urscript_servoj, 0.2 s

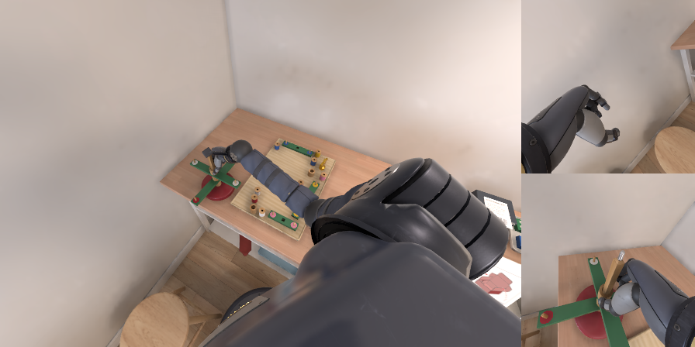R joints 15 17 -9 86 22 -54 32, 608 -220 134, 13 40 -91, 96 -29 1, 13, tips 15 27 125, 15 66 126, 6 45 63, -10 43 56, -22 42 51. L joints 61 109 -110 135 -21 -27 102, 341 405 256, 26 0 -97, -97 0 -26, 26, tips 15 -18 124, 15 -75 126, 7 -44 74, -10 -40 66, -22 -39 60. Torso joints 879. Base. Head -40 54. Camera 106 -47 781, 45 -38 -81, -64 -77 0
servoj([0.2624, 0.2894, -0.1643, 1.4966, 0.3815, -0.9457, 0.5654]) # right
rq_move(220) # right
set_thumb([0.015, 0.027, 0.125]) # right
set_index([0.015, 0.066, 0.126]) # right
set_middle([0.006, 0.045, 0.063]) # right
set_ring([-0.010, 0.043, 0.056]) # right
set_little([-0.022, 0.042, 0.051]) # right
servoj([1.0693, 1.9111, -1.9125, 2.3619, -0.3632, -0.4740, 1.7859]) # left
rq_move(185) # left
set_thumb([0.015, -0.018, 0.124]) # left
set_index([0.015, -0.075, 0.126]) # left
set_middle([0.007, -0.044, 0.074]) # left
set_ring([-0.010, -0.040, 0.066]) # left
set_little([-0.022, -0.039, 0.060]) # left
set_torso([0.879])
set_base([0.000, 0.000, 0.0000])
set_head([-0.6983, 0.9417])

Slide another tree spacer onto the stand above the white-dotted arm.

servoj([0.2661, 0.2893, -0.1663, 1.4921, 0.3812, -0.9578, 0.5670]) # right
rq_move(213) # right
set_thumb([0.015, 0.024, 0.125]) # right
set_index([0.015, 0.068, 0.126]) # right
set_little([-0.021, 0.042, 0.050]) # right
servoj([1.0685, 1.9107, -1.9112, 2.3618, -0.3615, -0.4742, 1.7849]) # left
set_thumb([0.015, -0.019, 0.124]) # left
set_middle([0.006, -0.044, 0.074]) # left
set_little([-0.021, -0.039, 0.060]) # left
set_base([0.000, 0.000, -0.0004])
set_head([-0.6963, 0.9412])
